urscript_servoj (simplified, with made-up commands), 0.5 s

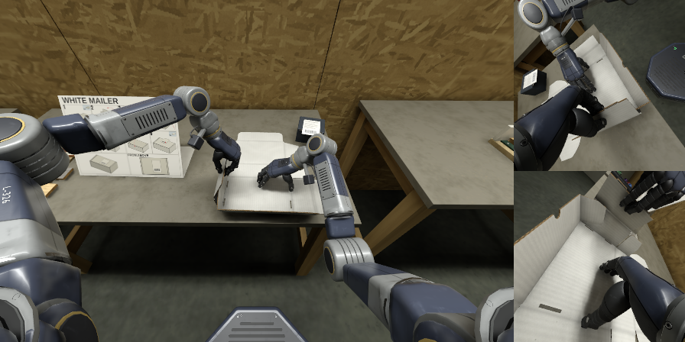R joints 1 41 -6 67 41 -94 -68, 550 -70 15, 2 3 -100, 18 98 3, 96, tips 15 -11 122, 21 105 124, 4 107 126, -13 107 122, -28 103 103. L joints 29 97 -97 72 113 -72 -47, 524 110 131, -3 30 -95, -5 95 30, 0, tips 15 -40 124, 23 -52 125, 5 -53 125, -10 -42 56, -22 -42 51. Torso joints 530. Base. Head 0 48. Camera 108 0 591, 67 0 -74, 0 -100 0
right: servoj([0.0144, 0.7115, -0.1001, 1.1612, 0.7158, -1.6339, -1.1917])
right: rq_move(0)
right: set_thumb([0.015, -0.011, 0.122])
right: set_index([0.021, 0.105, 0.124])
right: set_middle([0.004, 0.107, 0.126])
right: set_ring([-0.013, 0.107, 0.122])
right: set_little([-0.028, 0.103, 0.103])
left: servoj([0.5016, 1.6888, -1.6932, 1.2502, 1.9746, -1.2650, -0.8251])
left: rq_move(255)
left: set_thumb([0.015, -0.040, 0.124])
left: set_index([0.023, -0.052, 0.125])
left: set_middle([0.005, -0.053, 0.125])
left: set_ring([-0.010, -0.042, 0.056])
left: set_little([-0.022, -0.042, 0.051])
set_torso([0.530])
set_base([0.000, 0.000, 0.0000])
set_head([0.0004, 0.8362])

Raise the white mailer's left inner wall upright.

right: servoj([0.0140, 0.7025, -0.1069, 1.1190, 0.7014, -1.6214, -1.2111])
right: rq_move(23)
right: set_thumb([0.015, -0.008, 0.123])
right: set_index([0.021, 0.106, 0.124])
right: set_middle([0.005, 0.099, 0.128])
right: set_little([-0.028, 0.104, 0.103])
left: servoj([0.7454, 1.5569, -1.6122, 1.2410, 2.0807, -1.2484, -1.1055])
left: rq_move(254)
left: set_thumb([0.017, -0.061, 0.115])
left: set_index([0.021, -0.044, 0.121])
left: set_middle([0.005, -0.041, 0.118])
left: set_ring([-0.010, -0.041, 0.057])
left: set_little([-0.021, -0.041, 0.052])
set_torso([0.528])
set_base([0.000, 0.000, -0.0006])
